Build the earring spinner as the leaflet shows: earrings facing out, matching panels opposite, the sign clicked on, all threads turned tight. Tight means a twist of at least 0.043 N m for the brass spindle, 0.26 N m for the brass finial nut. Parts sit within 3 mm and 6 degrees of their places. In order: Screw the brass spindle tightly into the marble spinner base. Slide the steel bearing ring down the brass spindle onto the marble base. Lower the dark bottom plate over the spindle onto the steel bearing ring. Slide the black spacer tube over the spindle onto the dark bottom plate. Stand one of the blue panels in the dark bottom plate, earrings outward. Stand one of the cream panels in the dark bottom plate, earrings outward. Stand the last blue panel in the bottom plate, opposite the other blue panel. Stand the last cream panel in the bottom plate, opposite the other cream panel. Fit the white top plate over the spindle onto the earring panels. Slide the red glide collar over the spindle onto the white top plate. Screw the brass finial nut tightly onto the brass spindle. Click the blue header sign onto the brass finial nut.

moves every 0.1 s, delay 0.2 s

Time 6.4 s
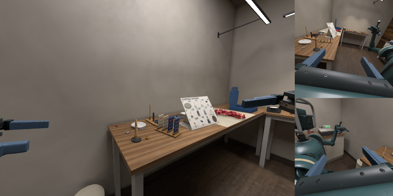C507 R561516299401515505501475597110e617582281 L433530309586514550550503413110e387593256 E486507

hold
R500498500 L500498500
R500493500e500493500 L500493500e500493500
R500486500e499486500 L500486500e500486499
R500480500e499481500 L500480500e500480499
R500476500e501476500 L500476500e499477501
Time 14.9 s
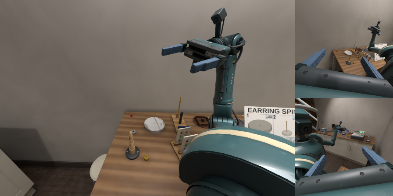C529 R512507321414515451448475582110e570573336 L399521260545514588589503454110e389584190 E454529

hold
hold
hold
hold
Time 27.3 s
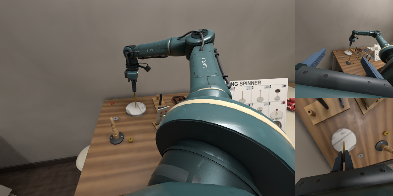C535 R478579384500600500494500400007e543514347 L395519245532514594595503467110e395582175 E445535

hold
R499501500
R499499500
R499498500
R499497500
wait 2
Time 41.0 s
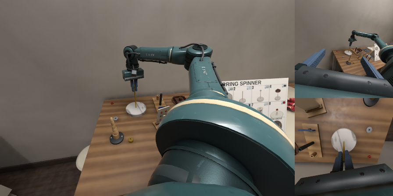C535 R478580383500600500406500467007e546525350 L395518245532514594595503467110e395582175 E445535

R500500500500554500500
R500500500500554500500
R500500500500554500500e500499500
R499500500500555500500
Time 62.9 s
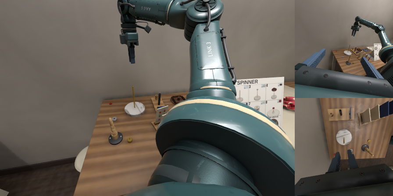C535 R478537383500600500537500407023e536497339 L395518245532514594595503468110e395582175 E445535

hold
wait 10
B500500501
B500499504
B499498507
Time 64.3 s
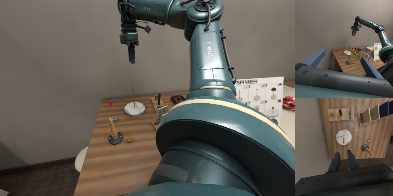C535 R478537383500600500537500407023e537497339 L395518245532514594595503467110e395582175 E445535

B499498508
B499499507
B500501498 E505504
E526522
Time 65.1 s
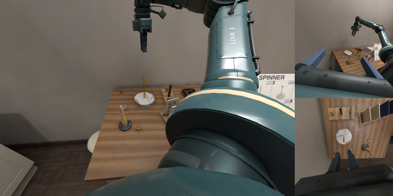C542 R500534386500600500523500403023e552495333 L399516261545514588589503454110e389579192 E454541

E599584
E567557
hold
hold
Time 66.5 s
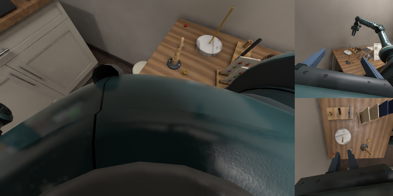C568 R581526369500600500470500405023e599486298 L430507315584514553553503415110e386570261 E485568

B481519500
B489511500
hold
hold
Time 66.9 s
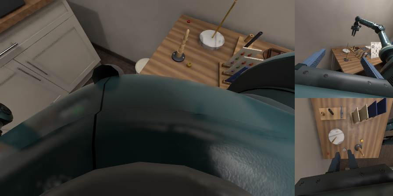C568 R582525369500600501470501405023e599486299 L430507315584514553553503415110e387570262 E485568

hold
hold
hold
hold
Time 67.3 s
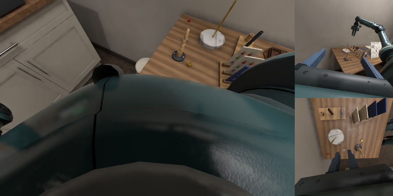C568 R582525369500600500470500405023e599486297 L430507315584514553553503415110e386570260 E485568

hold
B500500497
B501501490
B503502479
B505503467
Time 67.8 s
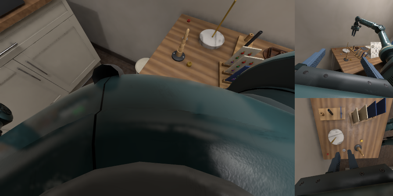C568 R582525369500600500470500405023e599486298 L430507315584514553553503415110e386570260 E485568

B506504456
B507505447
B508506439
B509506433
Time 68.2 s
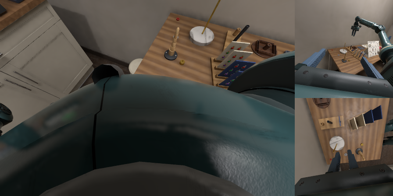C568 R582525369500600500470500405023e598486299 L430507315584514553553503415110e386570258 E485568

B509506428
B510506425
B510507423
B510507422
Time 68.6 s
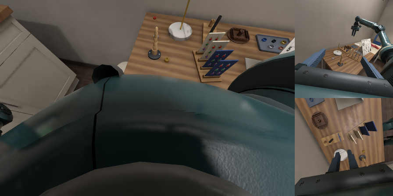C568 R582525369500600500470500405023e597486300 L430507315584514553553503415110e386570257 E485568

B510507424
B510506428
B509506433
B508505440
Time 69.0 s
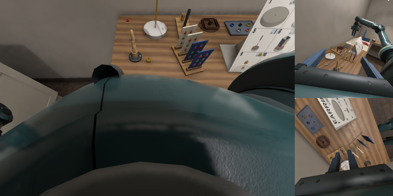C568 R582525369500600500470500405023e597486300 L430507315584514553553503415110e386570257 E485568

B507505448
B506504457
B504503467
B503502479
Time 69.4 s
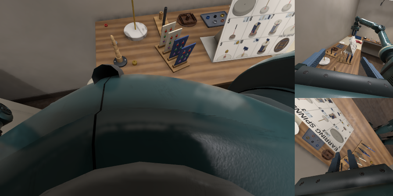C568 R582525369500600500470500405023e598486299 L430507315584514553553503415110e386570258 E485568

B501501490
hold
hold
hold
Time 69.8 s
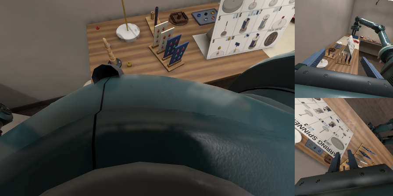C568 R582525369500600500470500405023e599486298 L430507315584514553553503415110e386570260 E485568

hold
hold
E504488
E511461
E521428
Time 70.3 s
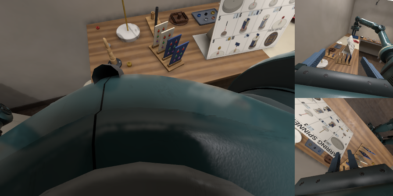C568 R582525369500600500470500405023e599486298 L430507315584514553553503415110e386570260 E485568

E528403
E531395
E527407
E518437
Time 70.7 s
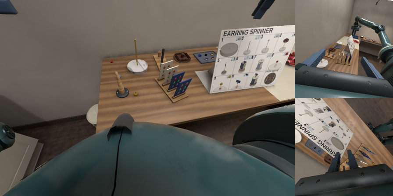C551 R594531357500600500461500408023e604491283 L438512316588514545545503411110e389576266 E490550

hold
hold
hold
hold
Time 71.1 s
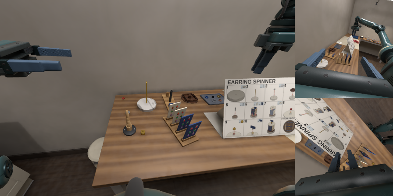C535 R604537346500600500454500411023e608497272 L445518318592514537537503407110e392581272 E495535

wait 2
L501505503500500501460
L503512507499499502460
L505522513498498503460
L506530518498497504460
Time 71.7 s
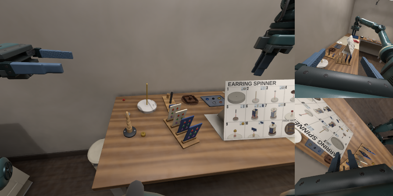C535 R604537346500600500454500411023e608498272 L445519319592514537537503407106e392582272 E495534

L508538523497497504466
L509543526496497505500
L510545527496496506500e509515495
L509546526497496506500e510514496
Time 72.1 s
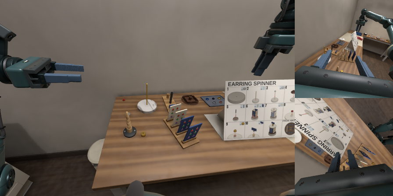C535 R604537346500600500454500411023e608498272 L448532326589520540540502409070e394587270 E495534

L510546526497497506500e509512496
L509545527496496506500e509509497
L509545526496496507500e509508499
L510545526496496507500e510508500
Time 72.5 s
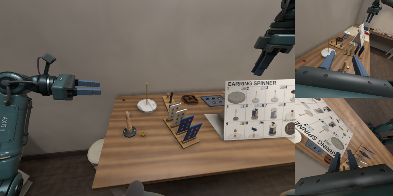C535 R604537346500600500454500411023e608497272 L452552338585530543545501411054e398593267 E495534

L509545526496496506500
L509545526497496506500
L509545526497496506500
L509544526496496506500
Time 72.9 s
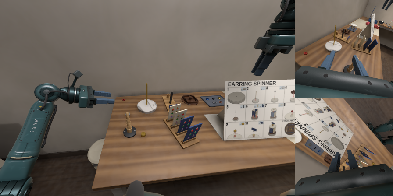C535 R604537346500600500454500411023e608498272 L456572350579541545550499413054e402596268 E495534

L509544526496496506500
L509544526497497506500e517503510
L508539523497497506500e517502510
L507533519497497505500
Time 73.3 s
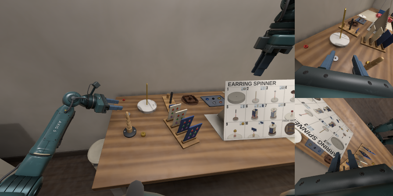C535 R604537346500600500454500411023e608498272 L460594363572551547555499417054e410598272 E495534

L504524514498497503500
L503515509499498502500
L501506504
hold
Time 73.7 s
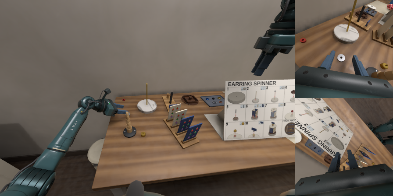C535 R604537346500600500454500411023e608498272 L463606371567557547558499419054e414598274 E495534

hold
L501504501
L503509502
L505514502
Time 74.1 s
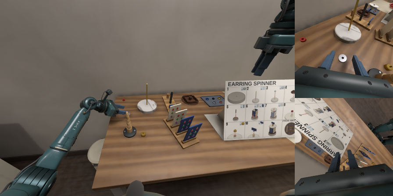C535 R604537346500600500454500411023e608498272 L463608372566557548559500419054e414598275 E495534

L506517502
L506516502
L504513503
L502509502
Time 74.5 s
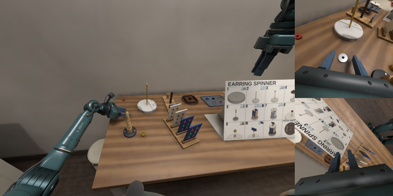C535 R604537346500600500454500411023e608498272 L465614373566557548559500419054e416599274 E495534

L502506501
hold
hold
hold
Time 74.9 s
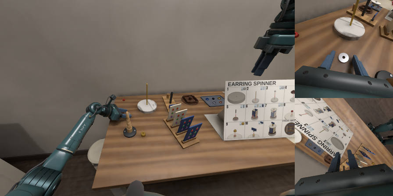C535 R604537346500600500454500411023e608498272 L466617374567557548559500419054e418600275 E495534

hold
L501502500500500501460
L501502500500500501460
L500502501500500500460
L499502502500500500460
hold
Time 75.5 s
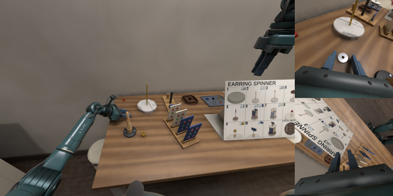C535 R604537346500600500454500411023e608498272 L466617373567557547558500419036e418600275 E495534

hold
L500501501
L500499501
L500494501
L500485500
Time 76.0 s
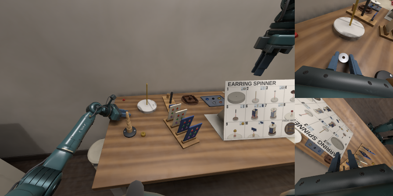C535 R604537346500600500454500411023e608498272 L466617374567557547558499419030e418599275 E495534

L501475501
L503466502e500492509
L504459503e501489512
L506453504e501484515
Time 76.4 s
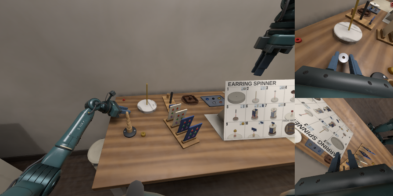C535 R604537346500600500454500411023e608498272 L467609374567558547558500419030e417598276 E495534

L507449505
L507447505
L507448504
L507448505
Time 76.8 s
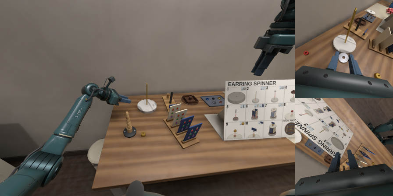C535 R604537346500600500454500411023e608497272 L469588376567557547558500419030e417591283 E495534

L508449506e509473519
L513456508501500500500
L520466512
L528478518
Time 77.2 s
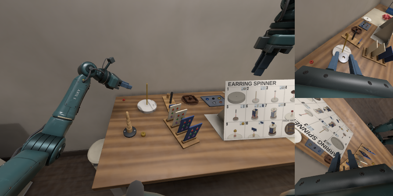C535 R604537346500600500454500411023e608497272 L473566378567557547558500419030e419579292 E495534

L535489523500499500500
L539499525
L539506525
L535512523
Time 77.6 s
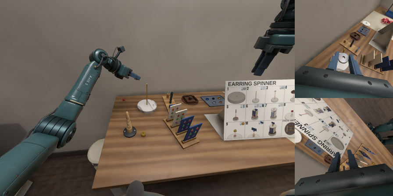C535 R604537346500600500454500411023e608497272 L486558387567557548558499419030e428567299 E495534

L529515518
L519514512501500500500
L511511508
L504506504
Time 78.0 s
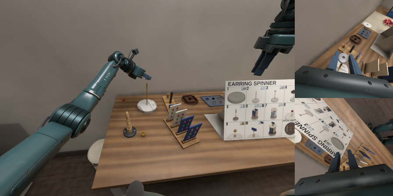C535 R604537346500600500454500411023e608497272 L500563396567557548558499419030e442559303 E495534

hold
L500500500
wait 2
L497500498
L494500495
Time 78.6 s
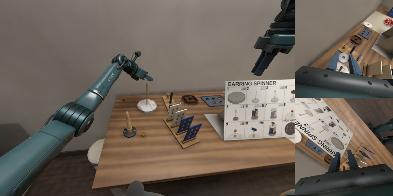C535 R604537346500600500454500411023e608497272 L502565397567557548558500419030e445557303 E495534

L491501493500500499500
L491502493
L493504495
L497506497
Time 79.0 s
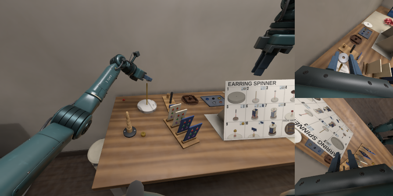C535 R604537346500600500454500411023e608498272 L500565395567557548559500419030e442561302 E495534

L499508498
L500509500e503507498
L500509500
L501509500
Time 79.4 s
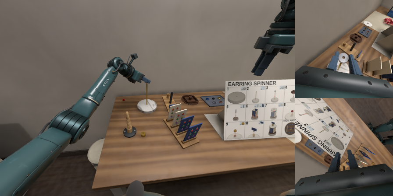C535 R604537346500600500454500411023e608497272 L498568394567556548558500419030e440565301 E495534

L500506500
L499506500
L499506501499500500500
hold
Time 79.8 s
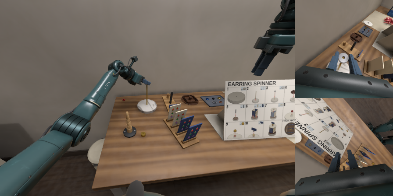C535 R604537346500600500454500411023e608498272 L498570394567556548558500419030e440567301 E495534

hold
L500504501
L499502501
L498501501
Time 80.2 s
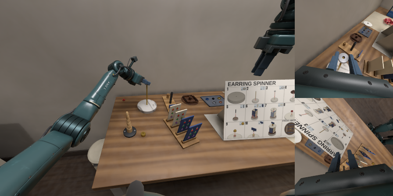C535 R604537346500600500454500411023e608498272 L498570394568555548558500419030e440567301 E495534

L498501500
L499500499
L501500498
hold
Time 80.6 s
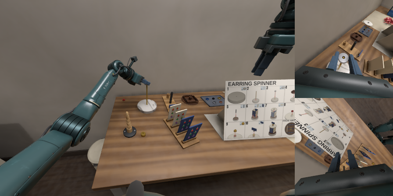C535 R604537346500600500454500411023e608497272 L497570394567556548558499419030e440567300 E495534

L502500499
L502500501
L502500502
L500500502
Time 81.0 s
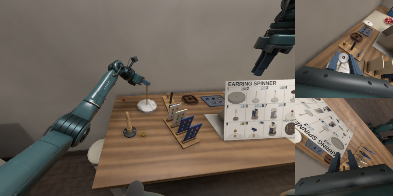C535 R604537346500600500454500411023e608498272 L498571394567556548559499419030e440567301 E495534

L499500501
hold
L498501500
L499502499
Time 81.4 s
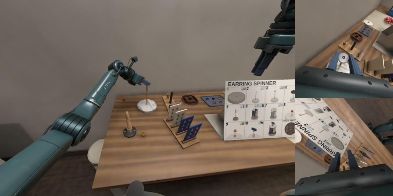C535 R604537346500600500454500411023e608498272 L498571394567556548558499419030e440566301 E495534

L501503499
L501503500
L501501500
hold
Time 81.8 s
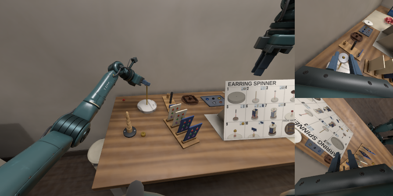C535 R604537346500600500454500411023e608498272 L498572394567556548559499419030e440567300 E495534

hold
L500505500
L500511500
L500520500
L500526500
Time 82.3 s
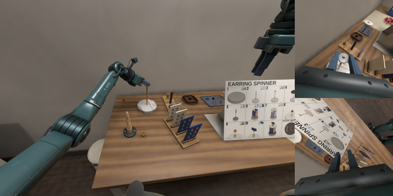C535 R604537346500600500454500411023e608498272 L498573394567556548558499419030e440568300 E495534

L500531500
L500533500
L500533500
L500532499
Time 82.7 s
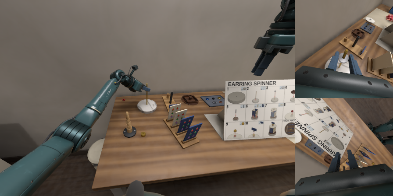C535 R604537346500600500454500411023e608498272 L498583394567556548559499419030e440573298 E495534

L500533499
L500532500
L501530500
L500527499
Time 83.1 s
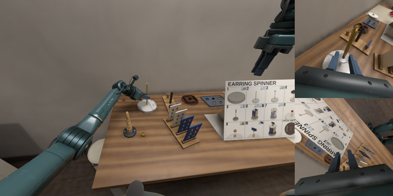C535 R604537346500600500454500411023e608498272 L498598394567556548559499419030e440578296 E495534

L500520499
L500513499
L500508499
L501505500
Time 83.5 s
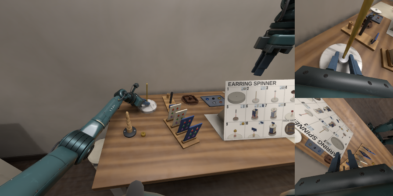C535 R604537346500600500454500411023e608497272 L498610394567556548559499419030e442581295 E495534

hold
hold
hold
L500503499499500500515
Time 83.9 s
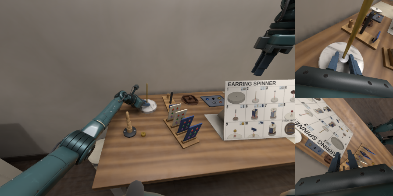C535 R604537346500600500454500411023e608498272 L498611394567556548559499419030e443581295 E495534

hold
hold
hold
hold
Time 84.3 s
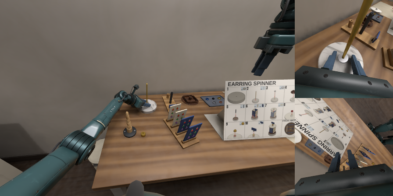C535 R604537346500600500454500411023e608498272 L498611394568556548559499419045e443581295 E495534

hold
L498502499e501503497
L495499497e498506496
L491495494
L487489492
L487482491
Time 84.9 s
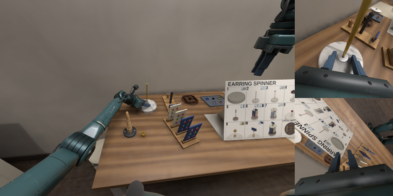C535 R604537346500600500454500411023e608498272 L497611393568556548559499419045e442582294 E495534

L488474492
L491466494
L494460497
L498455499
